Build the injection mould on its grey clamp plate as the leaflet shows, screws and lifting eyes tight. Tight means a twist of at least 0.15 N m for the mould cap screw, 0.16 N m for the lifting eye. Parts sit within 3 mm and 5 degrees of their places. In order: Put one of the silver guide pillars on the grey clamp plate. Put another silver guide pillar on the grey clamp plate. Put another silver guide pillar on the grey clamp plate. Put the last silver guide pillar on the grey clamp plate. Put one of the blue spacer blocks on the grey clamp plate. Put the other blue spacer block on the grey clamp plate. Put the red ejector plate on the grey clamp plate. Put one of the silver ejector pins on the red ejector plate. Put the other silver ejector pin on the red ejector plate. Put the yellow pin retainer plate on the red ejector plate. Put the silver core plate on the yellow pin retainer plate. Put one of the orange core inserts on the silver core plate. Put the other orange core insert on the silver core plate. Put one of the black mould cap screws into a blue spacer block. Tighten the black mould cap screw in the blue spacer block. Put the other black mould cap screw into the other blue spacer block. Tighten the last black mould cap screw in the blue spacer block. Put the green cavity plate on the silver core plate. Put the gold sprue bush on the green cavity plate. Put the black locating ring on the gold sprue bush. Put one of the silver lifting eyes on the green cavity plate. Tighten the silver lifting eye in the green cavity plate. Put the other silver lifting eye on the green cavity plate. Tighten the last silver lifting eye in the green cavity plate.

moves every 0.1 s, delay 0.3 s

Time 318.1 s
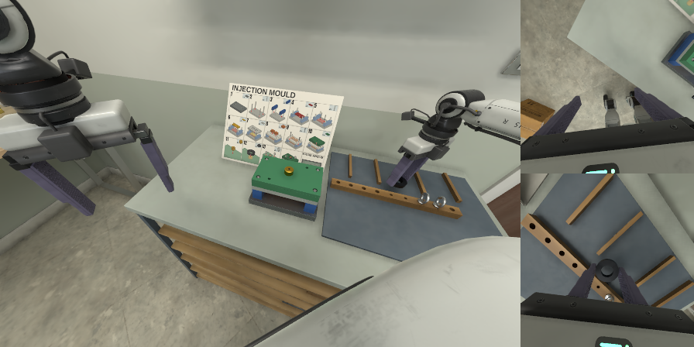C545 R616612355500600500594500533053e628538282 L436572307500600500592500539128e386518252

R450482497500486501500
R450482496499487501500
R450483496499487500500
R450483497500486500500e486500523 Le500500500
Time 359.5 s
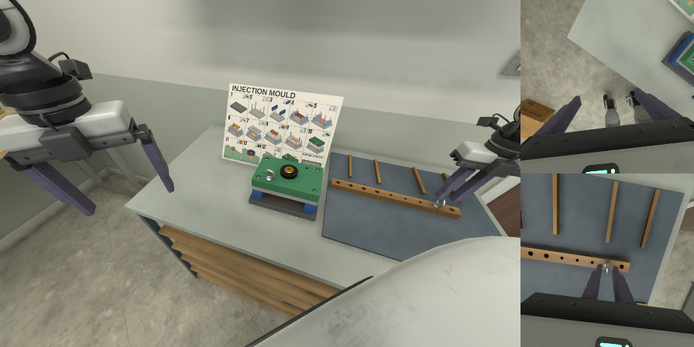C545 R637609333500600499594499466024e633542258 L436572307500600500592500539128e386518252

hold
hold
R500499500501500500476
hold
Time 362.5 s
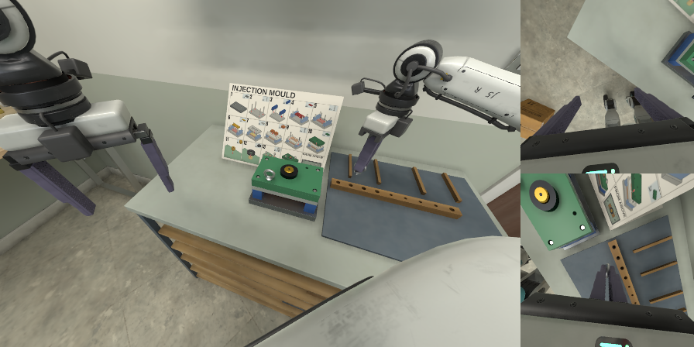C545 R569589348501600500575499567007e620538296 L436572307500600500592500539128e386518252

R457500509500481500500
R462501508500483500500
R475503505501488501500
R488505503501494501500
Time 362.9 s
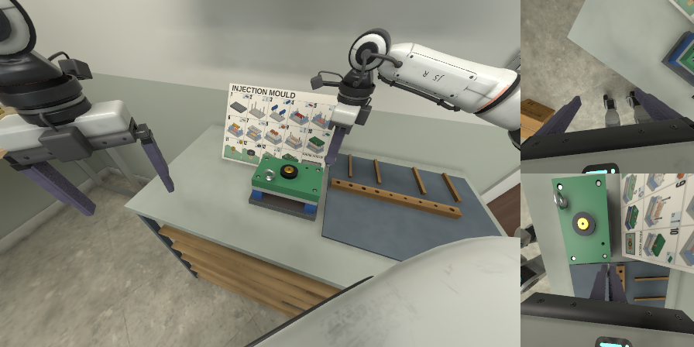C545 R548586353501600500550500587007e607534310 L436572307500600500592500539128e386518253

R496504501
hold
hold
hold
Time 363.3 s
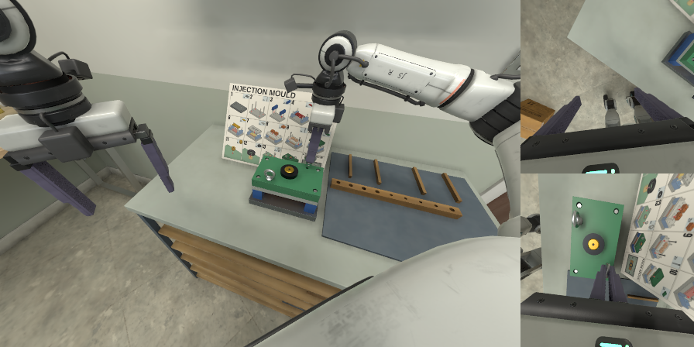C545 R537587355501600500533500594007e599534317 L436572307500600500592500539128e386518252

hold
hold
R500500500
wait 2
R500504500
R500507500
R500507500
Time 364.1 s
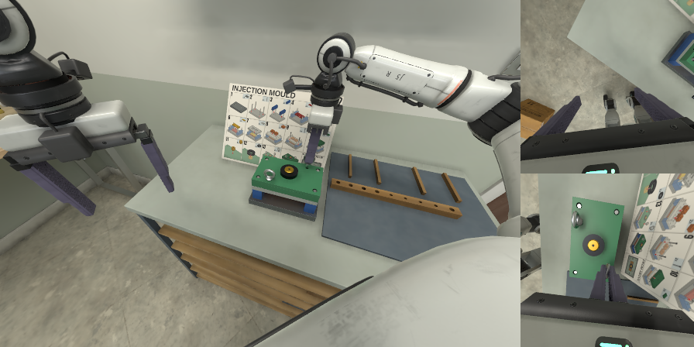C545 R536588355500600500532500595007e599534317 L436572307500600500592500539128e386518252

R500506500
R500505500
R500504500
R500503500
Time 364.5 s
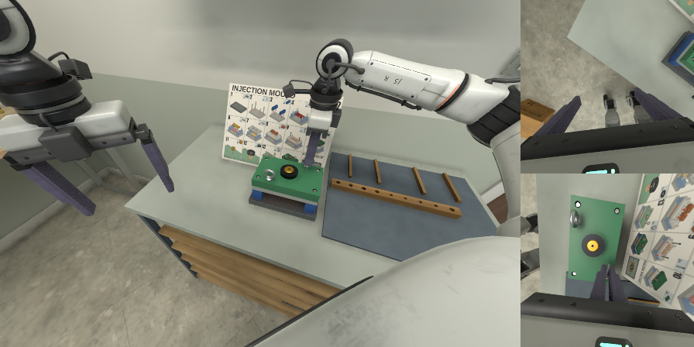C545 R536591355500600500532500595007e599535317 L436572307500600500592500539128e386518252

hold
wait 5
R500503500500524500500
R500502500500548500500
R500502500500557500500
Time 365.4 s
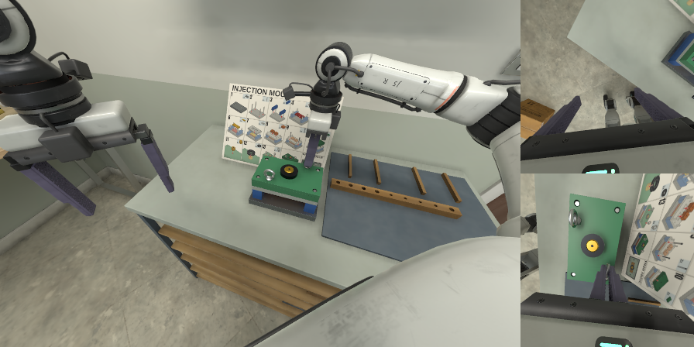C545 R536592355500600500532500595007e600536317 L436572307500600500592500539128e386518253

R500502500500558500500e501496499
R500502500500558500500
R500502500500558500500
R500501500500558500500
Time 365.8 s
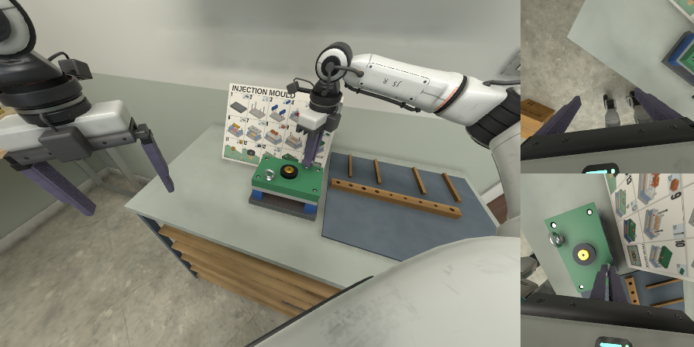C545 R536592355500600500571500570007e599536317 L436572307500600500592500539128e386518253

R500501500500558500500
R500501500500559500500
R500501500500558500500
R500501500501557500500e501497499
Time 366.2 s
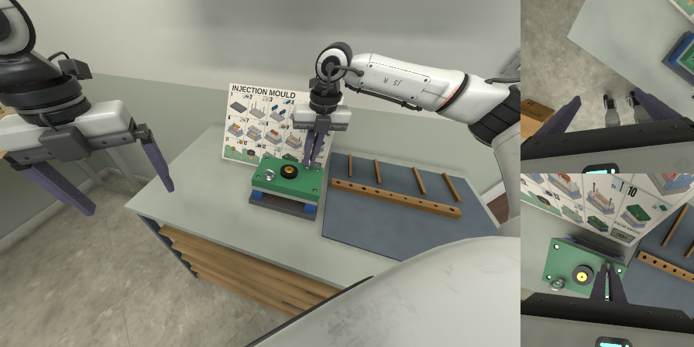C545 R536592355500600500598500480007e600535317 L436572307500600500592500539128e386518253

R500500500501558500500
R500500500500558500500
R500500500500553500539
R500500500500533500500
